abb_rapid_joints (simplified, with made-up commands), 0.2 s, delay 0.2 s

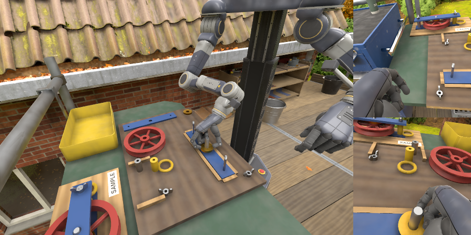R joints -1 38 -68 80 -9 -89 123, 512 52 826, 32 33 -89, 69 -73 -2, 26, tips 16 19 107, 16 75 107, 6 45 63, -10 43 56, -22 42 51. L joints 90 56 -79 105 76 -67 13, 454 303 952, -2 -43 -90, -100 2 1, 36, tips 15 -12 112, 15 -82 113, 6 -44 74, -10 -40 66, -21 -39 60. Torso joints 586. Base. Camera 929 292 1266, -62 -58 -52, -66 75 -5
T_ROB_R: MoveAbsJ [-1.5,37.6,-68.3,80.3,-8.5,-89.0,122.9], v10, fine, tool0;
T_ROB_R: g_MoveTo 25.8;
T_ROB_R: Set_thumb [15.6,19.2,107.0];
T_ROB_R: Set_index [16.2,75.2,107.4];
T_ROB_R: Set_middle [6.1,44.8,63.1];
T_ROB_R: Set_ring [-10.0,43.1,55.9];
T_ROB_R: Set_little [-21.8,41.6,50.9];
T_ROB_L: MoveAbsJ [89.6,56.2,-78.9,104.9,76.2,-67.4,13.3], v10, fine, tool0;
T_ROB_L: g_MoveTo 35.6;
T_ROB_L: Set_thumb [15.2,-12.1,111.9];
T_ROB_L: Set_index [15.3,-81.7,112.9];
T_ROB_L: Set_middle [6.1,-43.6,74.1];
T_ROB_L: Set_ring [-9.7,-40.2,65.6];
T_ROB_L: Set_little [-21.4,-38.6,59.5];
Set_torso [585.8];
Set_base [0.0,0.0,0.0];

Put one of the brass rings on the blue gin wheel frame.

T_ROB_R: MoveAbsJ [-1.2,37.9,-69.5,79.5,-8.0,-88.3,124.0], v30, fine, tool0;
T_ROB_R: g_MoveTo 10.6;
T_ROB_R: Set_thumb [16.8,33.9,103.0];
T_ROB_R: Set_index [18.2,62.1,102.9];
T_ROB_R: Set_middle [6.1,44.9,63.1];
T_ROB_R: Set_ring [-10.1,43.4,55.7];
T_ROB_R: Set_little [-21.5,41.5,50.9];
T_ROB_L: MoveAbsJ [89.5,56.2,-78.8,104.9,76.3,-67.4,13.4], v10, fine, tool0;
T_ROB_L: g_MoveTo 35.8;
T_ROB_L: Set_thumb [14.5,-12.3,112.1];
T_ROB_L: Set_index [14.6,-81.4,112.9];
T_ROB_L: Set_middle [6.1,-43.6,74.0];
T_ROB_L: Set_ring [-9.7,-40.2,65.4];
T_ROB_L: Set_little [-20.6,-38.8,60.0];
Set_base [-0.1,0.1,0.0];
